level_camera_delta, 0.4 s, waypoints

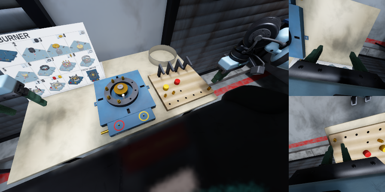R 356 354 319, 0 100 -1, -93 0 -37, 26. L -414 309 147, 0 100 0, -93 0 -37, 87. Base. Head -22 58. Camera 445, 0 85 53, 100 0 0

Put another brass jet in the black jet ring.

R508576503500500500500 L500500500 B500500500 E500500
